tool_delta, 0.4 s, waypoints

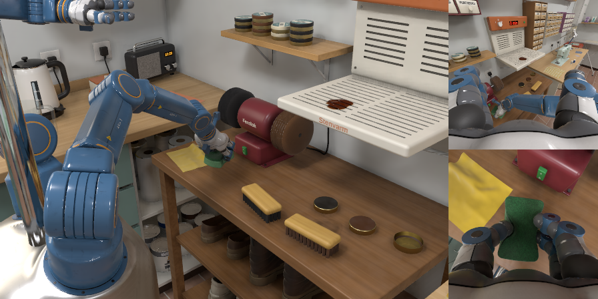R -44 666 1328, 26 79 55, 90 0 -43, 30, tips 0 -27 116, 15 23 117, -16 28 118. L -275 199 1174, 99 7 -15, -15 -3 -99, 115, tips 0 72 116, 15 -71 117, -15 -71 117. Camera 1581, -2 45 89, 100 4 0

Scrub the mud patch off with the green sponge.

R504500487500500500487t500505498i500497499m501494498 L500500500
